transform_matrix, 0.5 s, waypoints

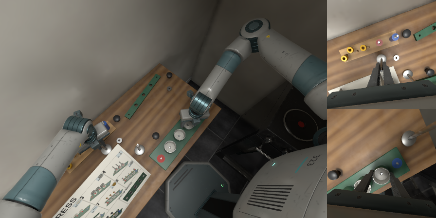R 415 -126 39, 0 0 -100, -57 -82 0, 60. L 615 270 103, 0 0 -100, -9 -100 0, 11. Base. Camera 333 211 876, 26 -33 -91, -70 -72 6
right matrix: 0.819 -0.574 -0.001 0.415 -0.574 -0.819 -0.002 -0.126 0.000 0.002 -1.000 0.039; gripper: 0.060
left matrix: 0.996 -0.092 0.002 0.615 -0.092 -0.996 0.002 0.270 0.001 -0.002 -1.000 0.103; gripper: 0.011
base: 0.000 0.000 0.000

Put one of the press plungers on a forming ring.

right matrix: 0.819 -0.574 -0.001 0.415 -0.574 -0.819 -0.001 -0.126 0.000 0.001 -1.000 0.039; gripper: 0.072
left matrix: 0.996 -0.092 0.003 0.615 -0.092 -0.996 0.003 0.270 0.003 -0.003 -1.000 0.103; gripper: 0.000
